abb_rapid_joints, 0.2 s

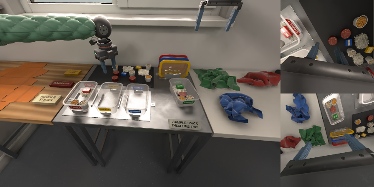R joints 124 49 -102 104 -65 98 -125, 710 -244 1138, 0 0 -100, 0 100 0, 110. L joints 110 51 -106 113 101 -85 -69, 716 227 918, 0 0 -100, 78 -62 0, 51. Torso joints 503. Head 5 42. Camera 145 7 1268, 73 6 -68, 8 -100 0
T_ROB_R: MoveAbsJ [124.5,49.0,-101.8,104.5,-65.1,98.5,-125.0], vmax, fine, tool0;
T_ROB_R: g_MoveTo 110.0;
T_ROB_L: MoveAbsJ [109.9,50.6,-105.9,112.5,100.8,-84.9,-68.8], vmax, fine, tool0;
T_ROB_L: g_MoveTo 51.4;
Set_torso [503.0];
Set_head [4.7,42.1];

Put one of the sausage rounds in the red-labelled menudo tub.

T_ROB_L: MoveAbsJ [107.8,48.1,-106.5,110.0,99.5,-83.1,-74.9], vmax, fine, tool0;
